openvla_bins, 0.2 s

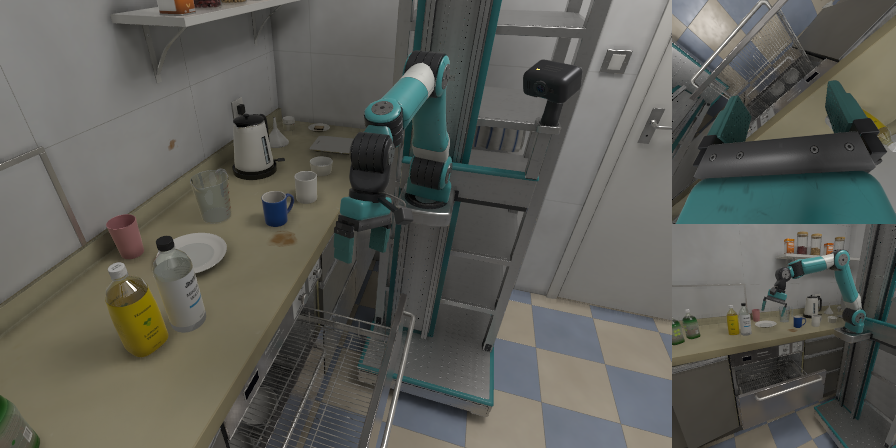R 50 49 768, -9 96 28, -69 14 -71, 94. Camera 1590, 0 -83 -57

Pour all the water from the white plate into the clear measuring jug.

49 137 182 126 164 187 255
